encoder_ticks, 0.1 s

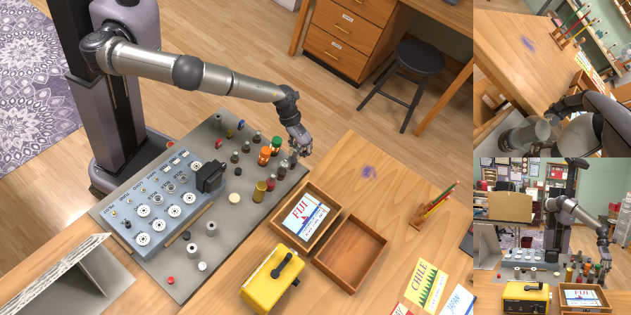R joints 107 4 46 61 -91 -50 79, 660 -7 117, 0 0 -100, 97 -25 0, 33, tips 12 16 104, 20 62 105, 5 61 105, -9 34 54. Torso joints 686. Base. Camera 708 -778 1089, -17 54 -82, 89 44 11
3266,2089,2569,2742,1008,1482,2943,33,12,16,104,20,62,105,5,61,105,-9,34,54,686,0,0,2048

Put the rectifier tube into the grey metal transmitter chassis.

3272,2091,2570,2746,1011,1480,2941,17,14,36,99,19,52,103,5,53,102,-9,34,52,686,0,0,2048
